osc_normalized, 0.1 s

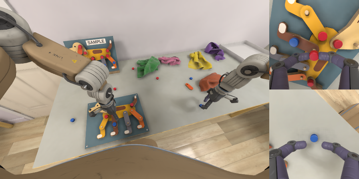R 367 -444 30, 0 0 -100, -77 64 0, 32, tips 0 -24 130, 0 24 131. L 288 122 52, 0 0 -100, 76 65 0, 14, tips 0 15 128, 0 -15 129. Base. Head 0 53. Camera 97 -2 553, 59 0 -80, 0 -100 0

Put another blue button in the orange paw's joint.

[0.000, -0.003, -0.043, 0.001, 0.001, -0.024, 0.51, 0.000, 0.000, 0.000, 0.000, 0.005, 0.006, -0.003, 0.001, -0.025, 0.000, 0.000, 0.000, 1.00, 0.000, 0.000, 0.000, 0.000, 0.000, 0.000, 0.000, 0.000, 0.000, 0.000, 0.000]
